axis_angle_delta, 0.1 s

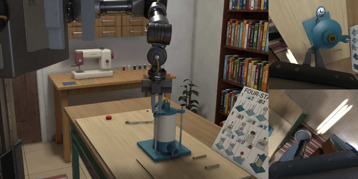R 425 -435 537, 0 0 -100, 0 -100 0, 110. L 468 198 209, 1 1 -100, 100 6 1, 13. Base. Camera 622 -880 579, -21 94 -26, 98 22 0

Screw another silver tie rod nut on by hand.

right position: 0.0 0.0 0.0
left position: 0.0 0.0 0.0; rotation: 0.02 0.00 -1.00 29.0; gripper: 1.1
base: 0.0 0.0 0.0
